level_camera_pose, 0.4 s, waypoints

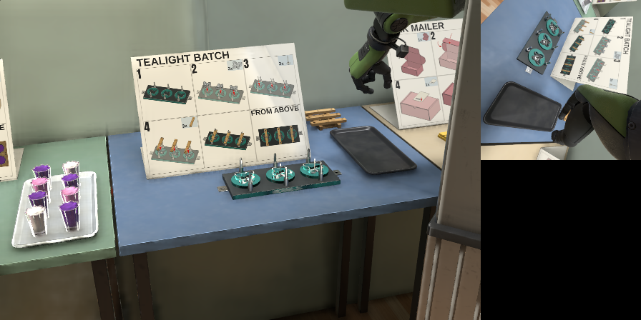R 317 455 1318, 50 75 43, -87 42 27, 14, tips 15 27 125, 15 67 125, 6 44 74, -10 40 66. Base. Camera 648, -1 44 90, 100 3 0
R579614579550575543413542527014t500500500i500500500m500500500r500500500 B500500500

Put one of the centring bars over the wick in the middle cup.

Ri501500500 B500500616
